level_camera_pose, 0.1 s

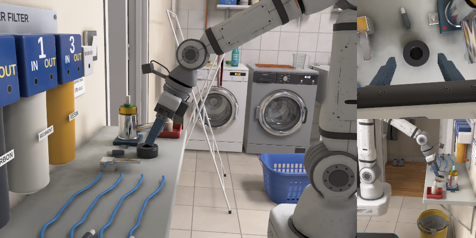R -54 255 815, -41 91 5, 13 0 99, 75. Camera 311, 1 25 97, 100 -3 0
R486564454459591505513500599075

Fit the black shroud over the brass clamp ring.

R486565454459591505513500599075
